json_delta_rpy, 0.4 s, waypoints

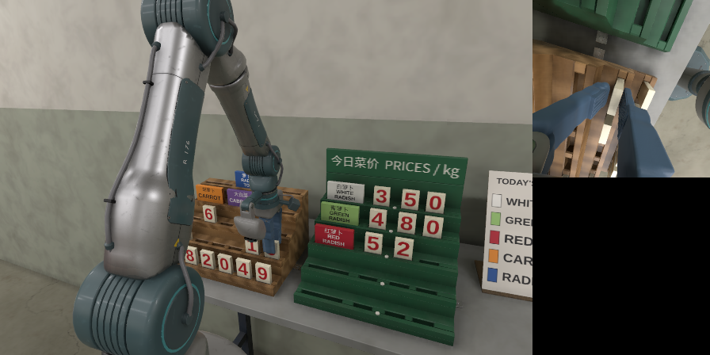R 486 33 100, 6 0 -100, -100 1 -6, 20. Base. Camera -222 -318 593, 84 42 -35, 42 -90 -6

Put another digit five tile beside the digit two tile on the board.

{"arm": {"position": {"x": -0.1, "y": 0.1, "z": -0.1}, "rotation": {"roll": 0.0, "pitch": -0.4, "yaw": 0.0}, "grip": 0.00}}
